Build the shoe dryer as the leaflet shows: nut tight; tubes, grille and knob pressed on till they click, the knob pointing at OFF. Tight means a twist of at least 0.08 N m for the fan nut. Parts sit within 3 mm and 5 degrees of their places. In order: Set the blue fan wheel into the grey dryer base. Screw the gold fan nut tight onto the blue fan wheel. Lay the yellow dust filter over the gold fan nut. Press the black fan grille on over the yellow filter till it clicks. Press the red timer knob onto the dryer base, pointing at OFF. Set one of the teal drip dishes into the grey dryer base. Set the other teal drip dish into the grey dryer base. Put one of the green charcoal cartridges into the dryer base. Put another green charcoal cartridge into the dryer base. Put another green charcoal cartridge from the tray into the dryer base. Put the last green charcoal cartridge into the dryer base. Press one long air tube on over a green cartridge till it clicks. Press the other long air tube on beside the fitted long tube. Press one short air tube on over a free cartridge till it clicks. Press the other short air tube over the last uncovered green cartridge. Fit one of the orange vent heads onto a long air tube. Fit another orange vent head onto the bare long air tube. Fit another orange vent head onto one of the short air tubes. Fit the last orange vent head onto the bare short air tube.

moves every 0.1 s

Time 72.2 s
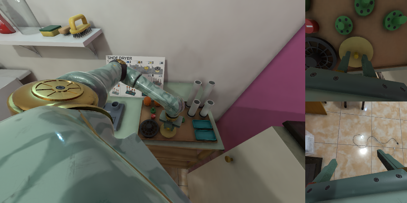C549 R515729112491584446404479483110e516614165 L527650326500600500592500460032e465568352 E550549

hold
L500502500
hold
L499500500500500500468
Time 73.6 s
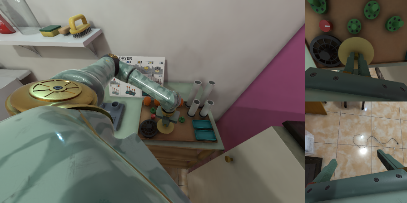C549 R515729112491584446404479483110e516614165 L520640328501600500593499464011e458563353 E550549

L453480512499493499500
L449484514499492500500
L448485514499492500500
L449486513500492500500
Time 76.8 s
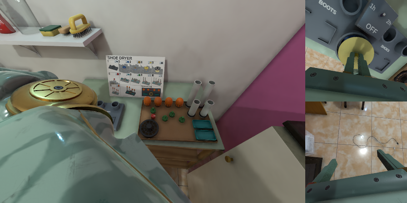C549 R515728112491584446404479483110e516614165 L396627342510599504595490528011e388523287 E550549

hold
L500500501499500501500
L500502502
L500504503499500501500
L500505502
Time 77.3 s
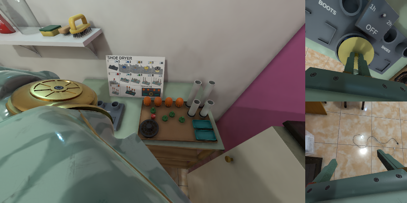C549 R515728112491584446404479483110e516614165 L396628342509600503596491528011e388523289 E550549

L498504500
L497502499
L496501499
L496501499499500502500
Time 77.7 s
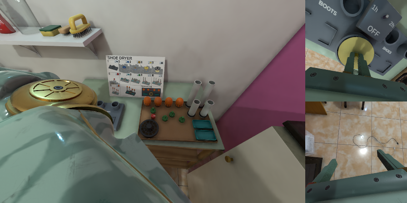C549 R515729112491584446404479483110e516614165 L395629343509600502596491528011e388524290 E550549

L497501499499500503500
L500501499499500504500
L500502499499500505500
L501503500498500505500
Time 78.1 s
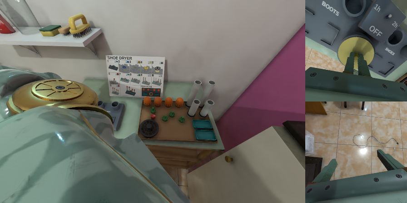C549 R515729112491584446404479483110e516614165 L395630342503600501596497528011e389522293 E550549

L502503501498500504500
L502503500
L500504500
L500504500
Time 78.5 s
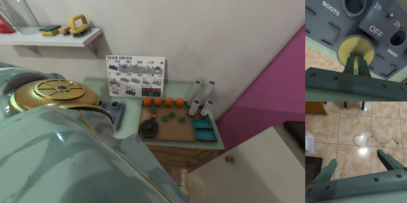C549 R515728112491584446404479483110e516614165 L395632342499600499596501528011e390522296 E550549

L500504500
hold
hold
L500500500500500500500
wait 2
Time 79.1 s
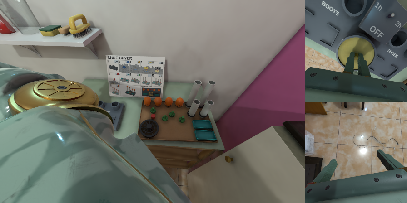C549 R515728112491584446404479483110e516614165 L395632343500600500596500528011e390522296 E550549

hold
L500500500500500500515
hold
hold
hold
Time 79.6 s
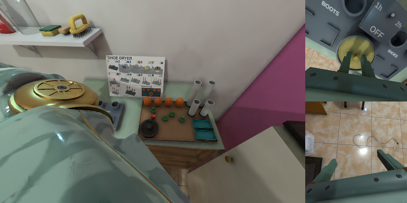C549 R515728112491584446404479483110e516614165 L395632343500600500596500528026e390522296 E550549

L500498500
L500491500
L503483499500500501500
L515478498500502501500
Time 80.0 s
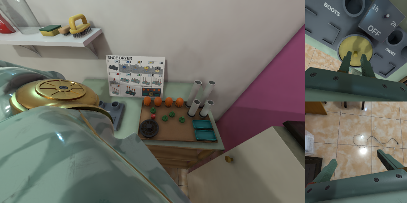C549 R515728112491584446404479483110e516614165 L396628342499600500596501528026e390520295 E550549

L529479496500504500504
L543490494500507499500e505489505
L551502493500508500503e505498515
L555508493500509500500e505504523
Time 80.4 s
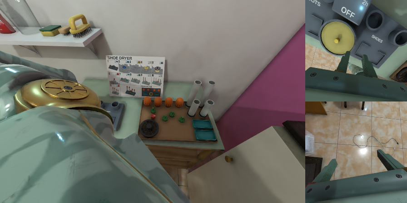C549 R515728112491584446404479483110e516614166 L414625340498600500598502518033e393515298 E550549

L556509493499509499503e506509528
L556509492499509499500e506514530
L556510492500509499503e507520532
L555510493500509500500
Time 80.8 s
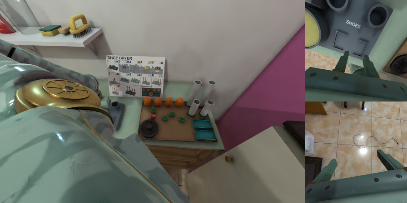C549 R515729112491584446404479483110e516614166 L438629337499600500600501505039e395520310 E550549

L555509493500508500503
L555509493500508499500
L555509493500509499503
L555509492500509499500
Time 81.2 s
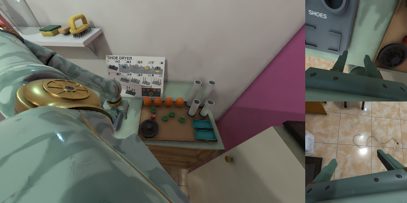C549 R515729112491584446404479483110e516614165 L461633334499600500600501492045e403532327 E550549

L555509492500509500503
L555509493500509500500
L555509493500508499503
L552509493500508499500
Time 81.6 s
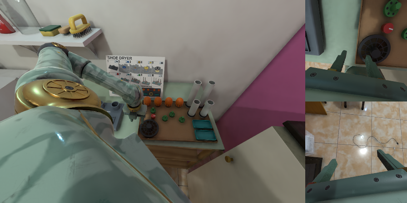C549 R515728112491584446404479483110e516614165 L484637331499600499598501481051e418548342 E550549

L548509493500508500500
L538506495501506500500e537521516
L526504497500504499500
L513502499500502499500
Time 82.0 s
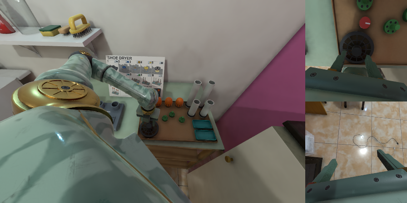C549 R514728112491584446404479483110e516614165 L498640329499600499596501473051e434558349 E550549

hold
hold
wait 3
L499499499
hold
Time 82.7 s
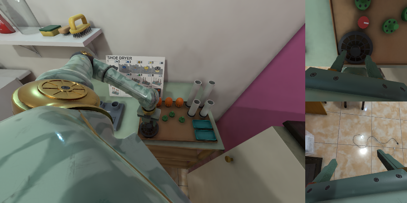C549 R515728112491584446404479483110e516614165 L498640329500600500596500473051e434558349 E550549

L499500500
hold
hold
L500505500
L499511501501501500500
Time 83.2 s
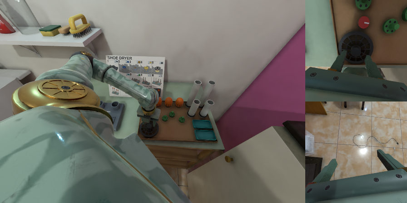C549 R515728112491584446404479483110e516614165 L498640329500600500596500473051e434558349 E550549

L499516501
L500518500500500499500
L500517499
L500513500
